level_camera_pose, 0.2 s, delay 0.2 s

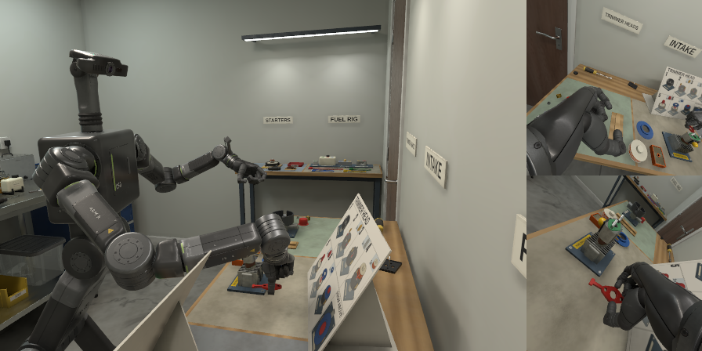R 13 491 885, 0 100 0, 15 0 99, 17, tips 17 24 106, 17 66 108, 6 44 67, -10 42 60, -22 40 54. L -51 318 1401, 13 57 -81, -99 0 -16, 28, tips 16 -17 107, 16 -76 107, 6 -44 74, -10 -40 66, -22 -39 60. Base. Camera 1420, -1 20 98, 100 3 0
R503623471500600500515500599017t500500500i500500500m500500500r500500500l500500500 L487580600513557419401500484028t500500500i500500500m500500500r500500500l500500500 B500500500

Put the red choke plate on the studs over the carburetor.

R489603472500600500486500599015t500501499i500497499r500499500
